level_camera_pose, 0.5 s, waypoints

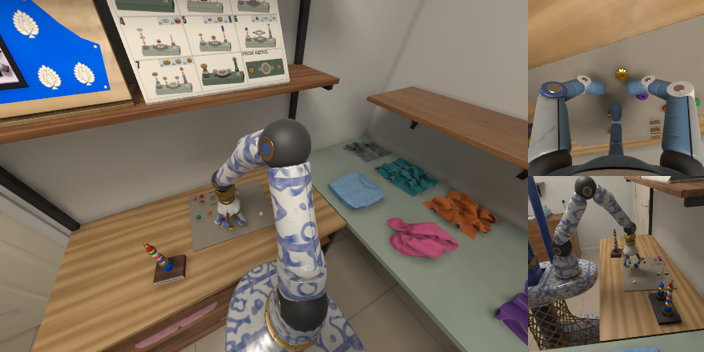R -137 671 416, 0 100 0, -90 0 43, 34, tips 0 -25 133, 22 12 133, -21 13 133. Base. Camera 1501, 0 69 72, 100 0 0
R466668354500600500410500543034t500500500i500500500m500500500 B500500500

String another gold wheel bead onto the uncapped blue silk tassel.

R463671351500600500410500543034
